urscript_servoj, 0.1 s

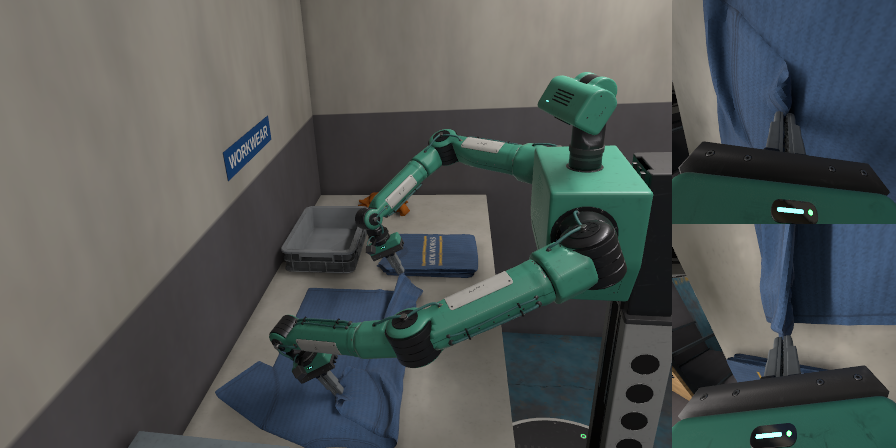R joints 91 40 -116 89 -69 83 -48, 537 -255 92, -45 0 -89, 89 1 -45, 1. L joints 69 22 -86 45 93 -103 -65, 647 251 23, -54 -1 -84, 84 2 -54, 4. Torso joints 684. Base. Camera 333 1292 1016, 23 -87 -43, -97 -21 -9
servoj([1.5823, 0.6980, -2.0180, 1.5529, -1.2123, 1.4536, -0.8315]) # right
rq_move(252) # right
servoj([1.2074, 0.3797, -1.5052, 0.7845, 1.6161, -1.8011, -1.1334]) # left
rq_move(246) # left
set_torso([0.684])
set_base([0.000, 0.000, 0.0000])

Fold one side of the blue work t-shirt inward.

servoj([1.5452, 0.6474, -2.0118, 1.4411, -1.1838, 1.4884, -0.8882]) # right
rq_move(255) # right
rq_move(243) # left
set_base([0.000, 0.000, 0.0002])
